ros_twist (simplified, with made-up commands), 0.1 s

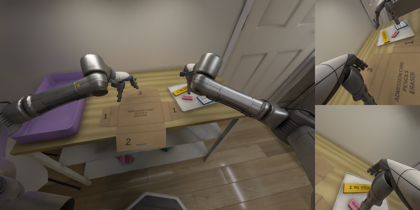R 689 -74 96, 15 6 -99, 98 15 16, 104, tips 9 -10 133, 25 112 135, 6 113 135, -11 113 131. L 600 219 71, 2 -1 -100, -89 45 -2, 104, tips 9 10 133, 25 -112 135, 6 -113 135, -11 -113 131. Base. Head 7 48. Camera 134 10 528, 66 8 -75, 12 -99 0

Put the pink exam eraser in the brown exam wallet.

right_twist: {linear: {x: -0.042, y: -0.049, z: -0.017}, angular: {x: -0.11, y: 0.28, z: -0.45}}
right_gripper: {position: 0.104}
right_thumb: {thumb_x: 0.000, thumb_y: 0.000, thumb_z: 0.000}
right_index: {index_x: 0.000, index_y: 0.000, index_z: 0.000}
right_middle: {middle_x: 0.000, middle_y: 0.000, middle_z: 0.000}
right_ring: {ring_x: 0.000, ring_y: 0.000, ring_z: 0.000}
left_twist: {linear: {x: 0.000, y: 0.000, z: 0.000}, angular: {x: 0.00, y: 0.00, z: 0.00}}
left_gripper: {position: 0.104}
left_thumb: {thumb_x: 0.000, thumb_y: 0.000, thumb_z: 0.000}
left_index: {index_x: 0.000, index_y: 0.000, index_z: 0.000}
left_middle: {middle_x: 0.000, middle_y: 0.000, middle_z: 0.000}
left_ring: {ring_x: 0.000, ring_y: 0.000, ring_z: 0.000}
cmd_vel: {linear: {x: 0.000, y: 0.000}, angular: {z: 0.00}}
head: {pan: 0.00, tilt: 0.00}
